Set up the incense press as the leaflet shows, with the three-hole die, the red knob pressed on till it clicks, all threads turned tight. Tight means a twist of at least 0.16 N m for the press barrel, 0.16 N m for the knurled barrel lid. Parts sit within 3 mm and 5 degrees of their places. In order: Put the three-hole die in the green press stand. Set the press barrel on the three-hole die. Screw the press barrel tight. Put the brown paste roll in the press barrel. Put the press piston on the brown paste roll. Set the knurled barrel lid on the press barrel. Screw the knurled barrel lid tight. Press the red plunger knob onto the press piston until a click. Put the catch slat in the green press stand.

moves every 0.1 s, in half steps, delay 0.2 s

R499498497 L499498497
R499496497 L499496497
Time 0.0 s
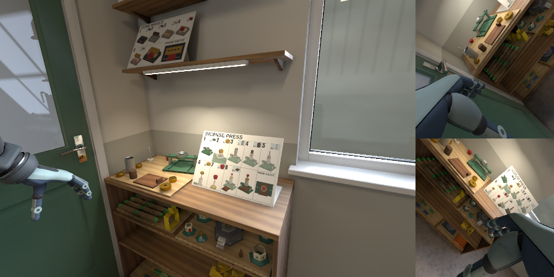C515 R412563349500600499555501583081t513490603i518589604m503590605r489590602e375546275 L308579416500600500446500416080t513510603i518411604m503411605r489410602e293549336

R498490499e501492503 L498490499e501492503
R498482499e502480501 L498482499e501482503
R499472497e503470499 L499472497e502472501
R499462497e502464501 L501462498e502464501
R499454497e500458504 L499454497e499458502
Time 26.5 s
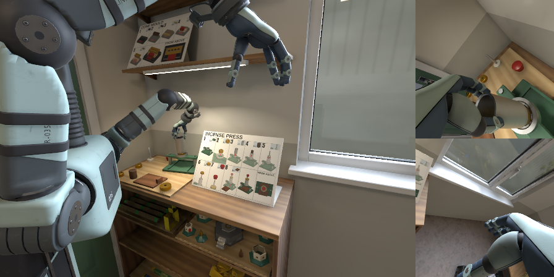C515 R524498344499600500597501523081t513490603i518589604m503590605r489590602e446480315 L456572530500600498594500466044t513486604i520432606m504426605r492464547e455511452

L504492506492500504500
L502492505492500504500
L501492503495500502500
L500494500497500501500
hold
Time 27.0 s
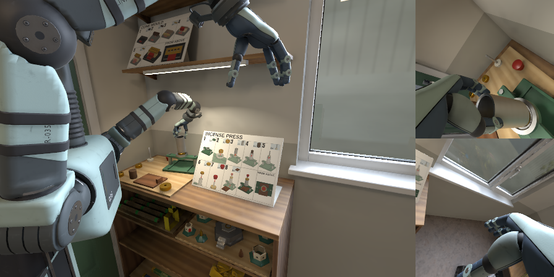C515 R524498344499600500597501523081t513490603i518589604m503590605r489590602e446480315 L457572533496600491594501466044t511486604i519432606m506427606r491463547e453512459

hold
hold
L498494495
L496494494
L496494492
L495494492t504467489
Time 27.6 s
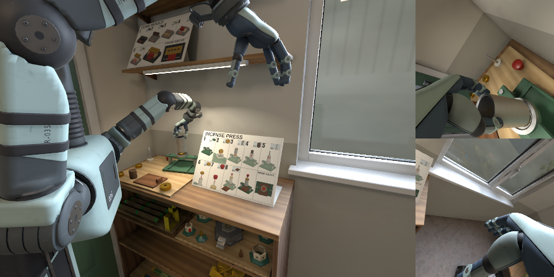C515 R524498344499600500597501523081t513490603i518589604m503590605r489590602e446480315 L457572533496600491594501466044t511486604i519432606m506427606r491463547e453513459

L495492492
L495492492
L496494492
hold
hold
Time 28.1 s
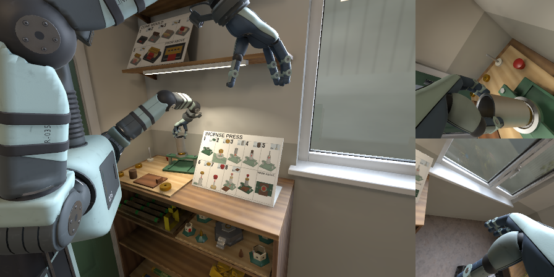C515 R524498344499600500597501523081t513490603i518589604m503590605r489590602e446480315 L456572531496600491594501466044t513486604i519432606m506427606r491463547e454512457

hold
L498496495
hold
L498498495
L499500497
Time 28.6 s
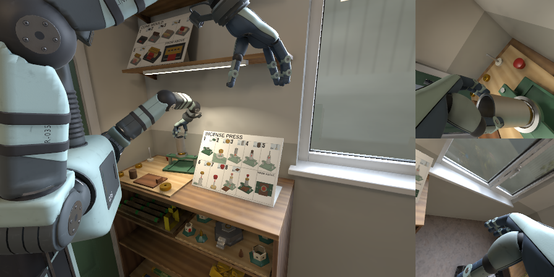C515 R524498344499600500597501523081t513490603i518589604m503590605r489590602e446480315 L456572531496600491594501466044t513486604i519432606m506427606r491463547e454512457

L499500497
L499500497
L500500500
L499498502
L499496502
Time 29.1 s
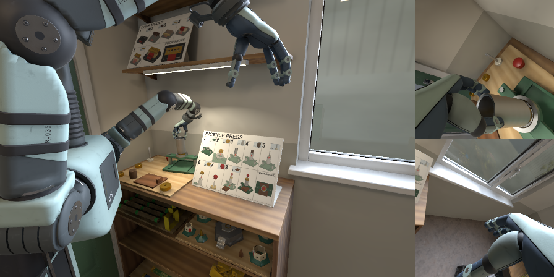C515 R524498344499600500597501523081t513490603i518589604m503590605r489590602e446480315 L456573531496600491594501466044t513486604i519432606m506427606r491463547e454513458

L499498502
L500500500
L500500500
L499500497
L499500497
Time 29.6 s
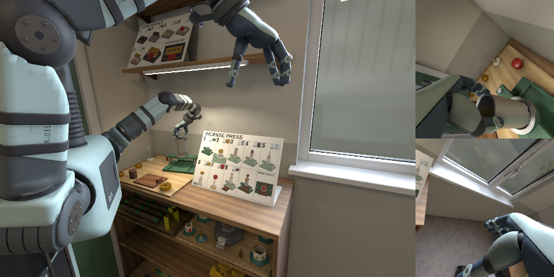C515 R524498344499600500597501523081t513490603i518589604m503590605r489590602e446480315 L457574532496600491594501466044t513486604i519432606m506427606r491463547e454513459

L500498496500500500500
L498496495
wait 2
L498498495t500482496i499507499m499511498
Lt500501500i500501500m500501500
Li500499500m500499500
hold
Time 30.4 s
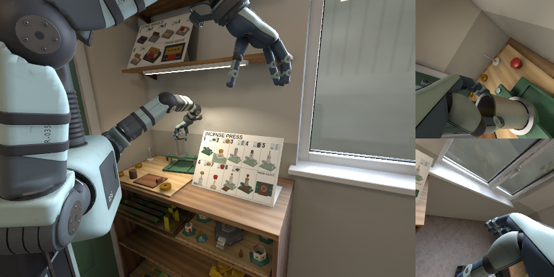C515 R524498344499600500597501523081t513490603i518589604m503590605r489590602e446480315 L457575533496600491594501466046t513487604i519431606m506426606r491463547e454514459

Lt499500500i499499500
Lm500499500
Lt500504500i499495500m500496500
Lt500511500i500491500m500491500r500501504
Lt500511500i501489500m499491500
Lt499507500i501495500m499496500r500501504
Li501501500m499501500r501501504
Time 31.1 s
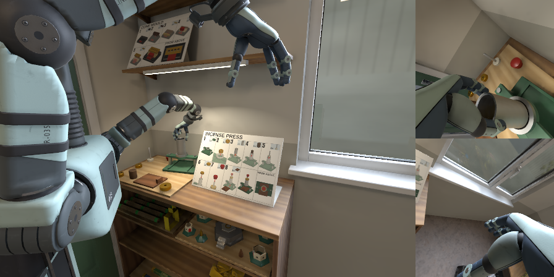C515 R524498344499600500597501523081t513490603i518589604m503590605r489590602e446480315 L457575532496600491594501466062t513495605i519422606m506419606r491464549e454514459

Li500504500m500503500r501501504
L498500495503500499500t500499500m500503500r500501503
L496502492505500498500m500503500r500501502
L495502490508500496500m500503500
L494504487510500495500m500503500
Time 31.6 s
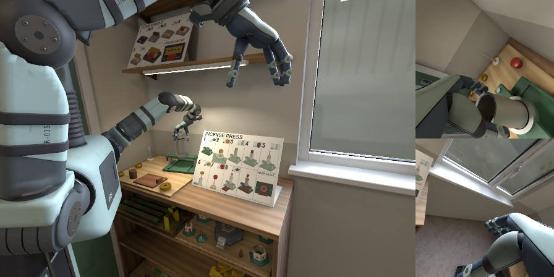C515 R524498344499600500597501523081t513490603i518589604m503590605r489590602e446480315 L457576532496600492594501466066t513499605i520422606m505419606r492466555e455514458

L494504487510500495500
L495502490
L496500494503500499500
L497500497503500499500
hold
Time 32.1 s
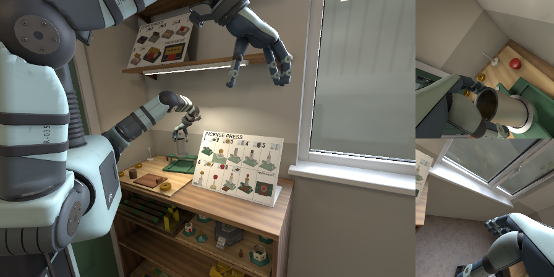C515 R524498344499600500597501523081t513490603i518589604m503590605r489590602e446480315 L456577530499600499594500466064t513499605i520422606m505422606r492466555e457513452

hold
hold
L496498500t500498500i500501500m500503500
L493498502500502500500t500496500i500503500m500505500
L494498500500504500500
L497498497500504500500t500496500i500503500m500505500
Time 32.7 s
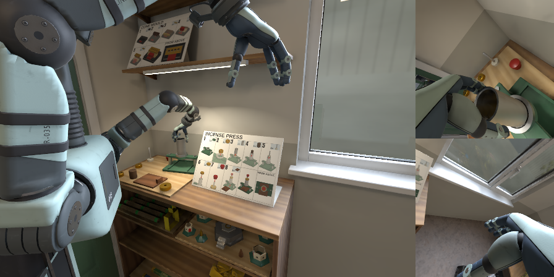C515 R524498344499600500597501523081t513490603i518589604m503590605r489590602e446480315 L456577530500600500594500466063t513498605i520422606m505423606r492466555e457513452

Lt500496500i500503500m500505500
L499498497500504500500t500496500i500503500m500505500
Lt500496500i500503500m500501500e504508500
L497498497500508500500t500501500i500503500
L495496496500528500500i500503500
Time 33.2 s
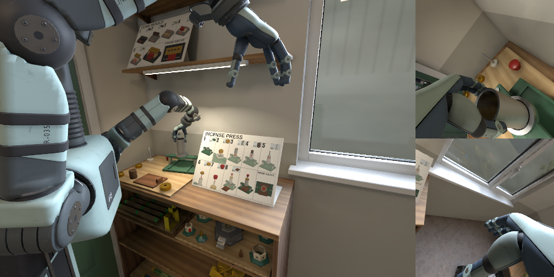C515 R524498344499600500597501523081t513490603i518589604m503590605r489590602e446480315 L455577530500600499593500463052t513493605i520428606m505429606r492466555e458513451

L493496495501554498500i500499500
L496496494501582498500t500492500i500502500m500504499r500500499
L498496495500600500500t500484499i500505500m500507499r500500498e527518444
L498498499500608500500t501480498i499509499m500510498r500500497
L499500502501610498500t500483498i499510499
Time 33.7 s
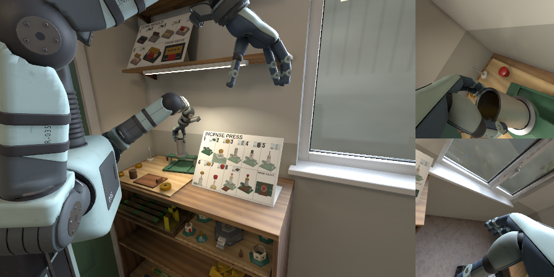C515 R524498344499600500597501523081t513490603i518589604m503590605r489590602e446480315 L454577530500600499566500425050t513492605i520429606m505430605r492466555e464516439

L501498503501612498500t500483497i499512498m500512497r500500498e480478525
L503498503501612498500i500512499r500500498
L504498501501612498500m500511498r500500498
L503498499501612498500t502481497i500510499r500500498
L503496499500612500500
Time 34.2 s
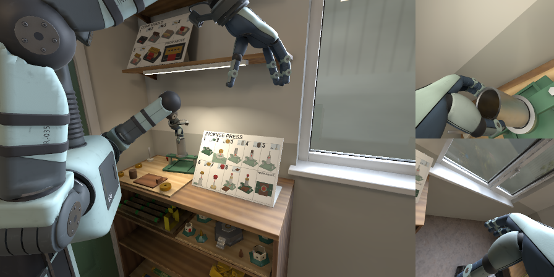C515 R524498344499600500597501523081t513490603i518589604m503590605r489590602e446481315 L454577531499600499471499404047t511491604i520430605m505432605r492466551e456509448

L503496497500612500500t504481497r500499498e386466601
L506494496501612498500e361470598
L508492496501612498500e356496596
L505490498501606498500m500508498r500499499e370530592
L504488500501598498500e384562589
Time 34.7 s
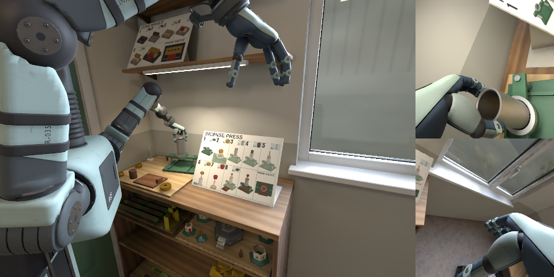C515 R524498345499600500597501523081t513490603i518589604m503590605r489590602e446481315 L455577532499600500403499474047t512492604i520431605m505433605r492465549e426503474

L501486496503590499500e411586580
L498488493503578499500t500479497i499508499r500499499e440596565
L495488490502566501500e463586548
L495488492502542501500
L495488492
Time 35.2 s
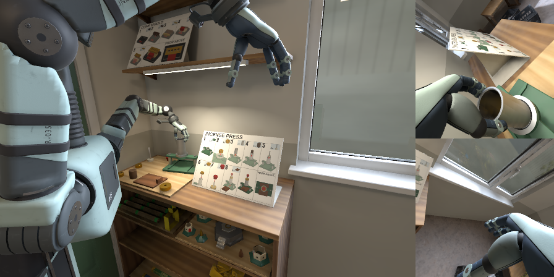C515 R524498345499600499597501523081t513490603i518589604m503590605r489590602e446480315 L456577532500600500416500554047t515492604i520431605m505433605r492464547e405523492

hold
L496488492500500500500
hold
hold
hold
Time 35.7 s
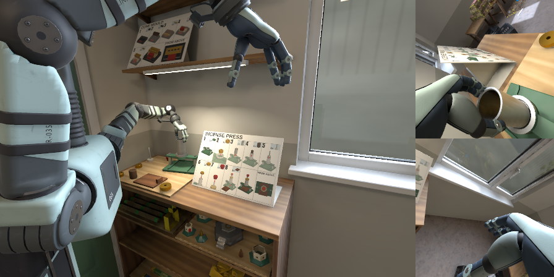C515 R524498344499600499597501523081t513490603i518589604m503590605r489590602e446480315 L456576531500600500423500564047t513491604i520430605m505432605r492464547e404525493

L492496486500498500500t500491499i499505500m500505499
L489500483500496500500t500501500i500501500m500501500
L487498484i500499500m500499500
L486498491499492502500t503500500
L489500494497474501500t502500500i500498500m501500500
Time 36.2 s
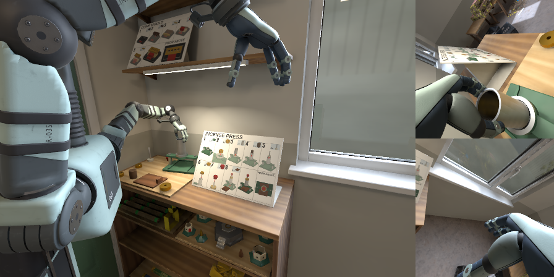C515 R524498345499600499597501523081t513490603i518589604m503590605r489590602e446480315 L455577530501600501423500563050t510492604i520429605m504430606r492464547e404523492

L491500497497450501500i500498500e521428461
L494500493497426501500t500505500i500495500m500498500
L496498492499406502500t500507500i500494500m500495499r500501504
L500496494501398503500i500496500m500495499r500502505
L502498494502398501500t500503500i500499500r500502506
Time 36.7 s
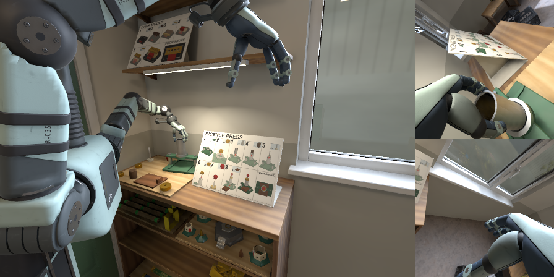C515 R524498344499600500597501523081t513490603i518589604m503590605r489590602e446481315 L454577529500600499404501527057t513495604i520425605m505425606r492464547e412504480

L503498497500398500500m501500500r500501504
L503498499500400500500m500501500r500500503e570466415
L504498501500400500500r500500502
L504498500499400502500
L504498500499400502500
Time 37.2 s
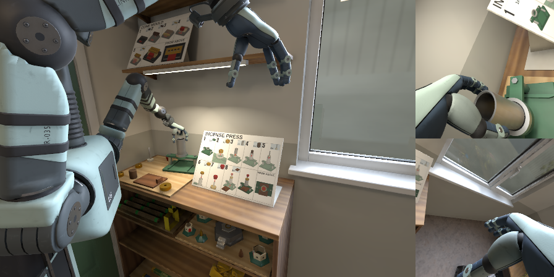C515 R524498344499600499597501523081t513490603i518589604m503590605r489590602e446480315 L455576529500600500421500438064t512499604i520422605m505422605r492466554e430492457

L502498501500400500500
L501498503500400500500
L501498503500400500500
L500498500499400502500
L498498499499400502500
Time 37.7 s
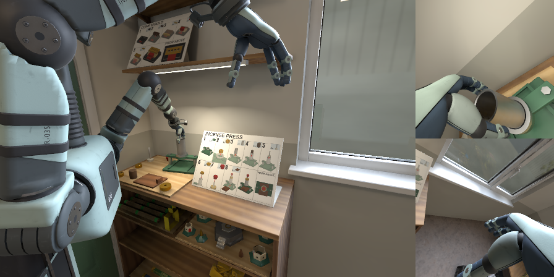C515 R524498344499600500597501523081t513490603i518589604m503590605r489590602e446480315 L456576529500600499491499400064t512499604i520422605m505422605r492466555e444495443

L497500501502398501500
L496500500502402501500
L494498500500418500500
L491498497500436500500
L493498495500464500500
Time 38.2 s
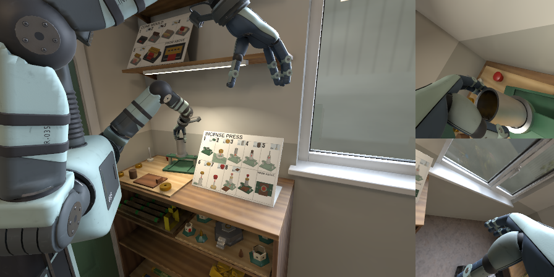C515 R524498344499600500597501523081t513490603i518589604m503590605r489590602e446480315 L456576530500600500574500433064t512499604i520422605m505422605r492466555e453504445

L497498497
hold
hold
L498502499t500497500i500503500m500502500
L495504502500502500500t500494500i500506500m500505500
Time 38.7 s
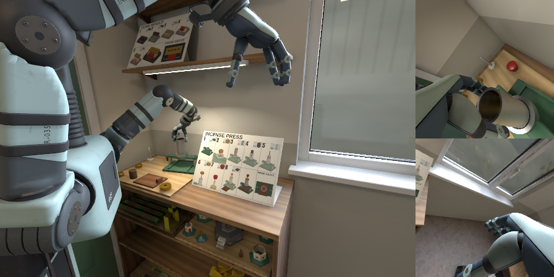C515 R524498344499600500597501523081t513490603i518589604m503590605r489590602e446480315 L455576530500600500591500458064t512499604i520422605m505422605r492466555e453506450

L496502500500504500500i500506500m500505500
L496500499500504500500t500494500i500506500m500505500
L499498497500504500500t500495500i500506500m500505500
Lt500499500i500501500m500505500
L497496497500502500500m500505500
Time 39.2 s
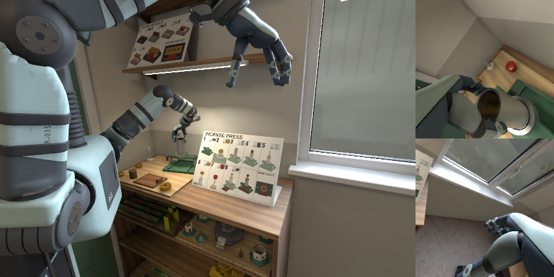C515 R524498344499600500597501523081t513490603i518589604m503590605r489590602e446480315 L455577530500600500590500456053t513494604i520429605m505428605r492466555e453507450

L497496497500508500500t500498500i500501500m501500500
L496498494500528500500t500490500i500505500m500502500r500500499
L496498494500552500500t500483499i500508500m500505499r500500497
L496496494501576498500t500479497i499510499m500508498
L495496496501594498500i499511499m500508498
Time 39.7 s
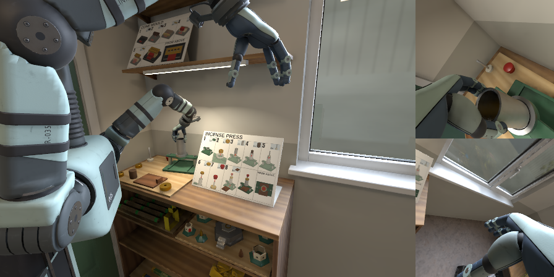C515 R524498344499600499597501523081t513490603i518589604m503590605r489590602e446480315 L454577530500600499582500443050t514492605i520429605m505431605r492466555e453504446

L494496498501604498500i499513499m500510498r500500498
L496496499500606500500r500500498
L498496499500606500500r500500498e454470519
L500496500501606498500r500500498
L500496500501606498500
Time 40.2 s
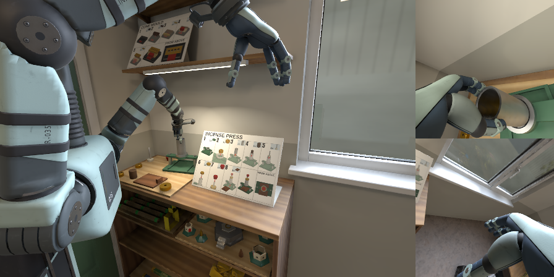C515 R524498344499600500597501523081t513490603i518589604m503590605r489590602e446480315 L454577530499600499518499402048t514490604i521429605m505431605r492466551e447496442

L500496500501606498500r500499498
L501496498501608498500
L501496498501608498500
L499496497501606498500
L499496497500606500500r500499499
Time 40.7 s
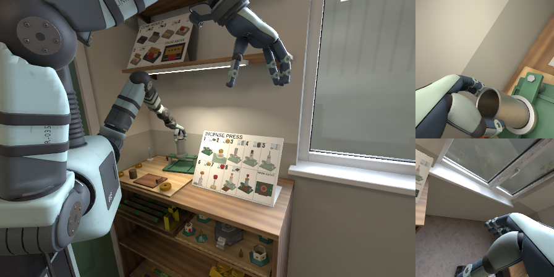C515 R524498344499600500597501523081t513490603i518589604m503590605r489590602e446481315 L454577531499600500423499437048t512490604i520429605m505431605r492465548e424493463

L500496496500606500500
L500496496500602500500
L499498491501588498500
L496498488501568498500
L496498488500536500500t504481498i499511499m500509498
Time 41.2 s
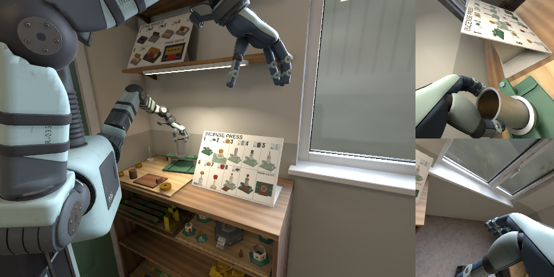C515 R524498344499600500597501523081t513490603i518589604m503590605r489590602e446481315 L455577531499600500402499518048t511491604i520430605m505431605r492464547e412506481

hold
hold
Lt507480498i499511499
L498496495500500500500
hold
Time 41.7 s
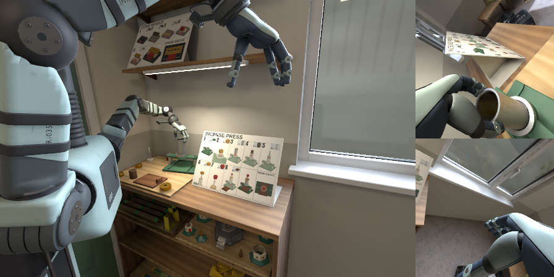C515 R524498344499600500597501523081t513490603i518589604m503590605r489590602e446481315 L456577531500600501412500548048t510492604i520431605m505431605r492464547e407516489

hold
hold
L495498492499496502500t506483498i499509499m500508499
L493498491t502493500i499504500m500503500
L491498490499494502500t500501500i501500500m501500500
L491498490497490501500i501500500m501500500
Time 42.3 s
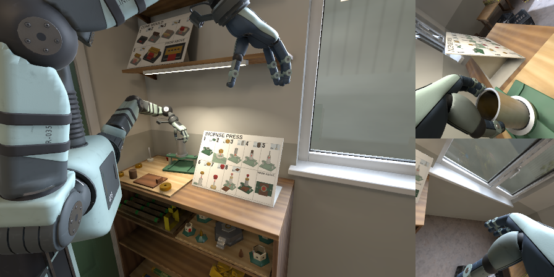C515 R524498344499600500597501523081t513490603i518589604m503590605r489590602e446481315 L456577531500600501412500548048t511491604i520430605m504431605r492464547e408516489

L491498490497470501500t501501500i500499500m500500499
L492498493498446499500t501501500m500501500e526436452
L496498494500420500500t500502500i500498500m500500499e541418430
L500498496499400502500t500506500i500494500m500497500r500501502
L501498498501392503500t501506500m500496500r500501504
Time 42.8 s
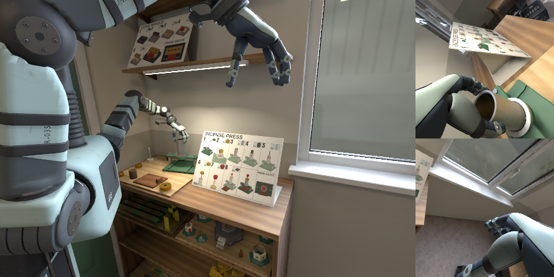C515 R524498344499600500597501523081t513490603i518589604m503590605r489590602e446481315 L454577529500600500405500530053t511493604i520428605m505427605r492464547e411508483

L503498499502392501500m500496500r500501504
L503498499500394500500t502502500i500499500r500501505
L504496500500394500500t501500500m501500500r500501504
L504496501501394503500m500501500
L504496501501394503500r500500502
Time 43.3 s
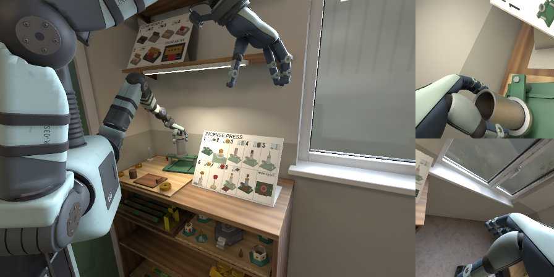C515 R524498344499600500597501523081t513490603i518589604m503590605r489590602e446481315 L455577529500600499420499440064t512499604i520423605m505422605r492466552e425492460

L502498501500394500500
L502500501500394500500
L499500502500394500500
L499498502500394500500
L497498501499394502500
